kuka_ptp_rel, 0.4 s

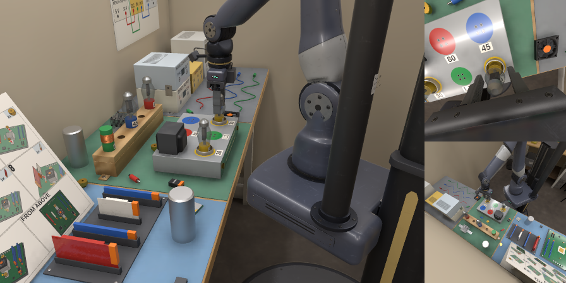R joints -3 20 110 0 50 -30, 397 19 107, 1 0 -100, 54 -84 0, 50. Torso joints 461. Base. Camera -297 705 517, 64 -60 -48, -69 -72 -2

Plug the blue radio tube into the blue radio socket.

PTP_REL {A1 0.10, A2 -2.28, A3 -1.29, A4 -0.01, A5 3.58, A6 -0.08}
